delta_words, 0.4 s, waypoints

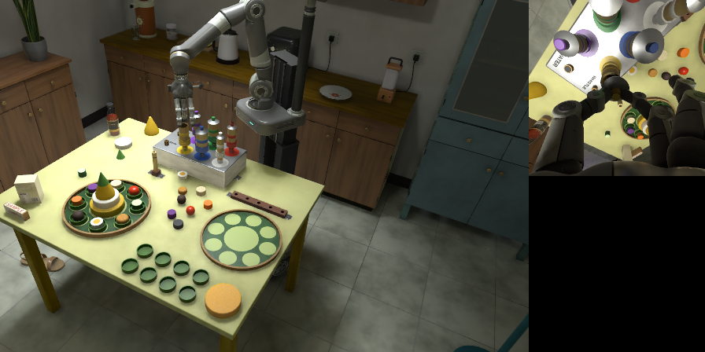R -319 967 1736, 2 100 -7, 28 -7 -96, 12, tips 0 -20 176, 30 94 176, 0 15 178, -30 95 176. Base. Camera 2133, 5 60 80, 100 -8 0

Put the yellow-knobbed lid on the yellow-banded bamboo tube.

R left 5 down 13 away 7 ccw 1 close 12t500509497i500500500m500488495r500500500 B500500500
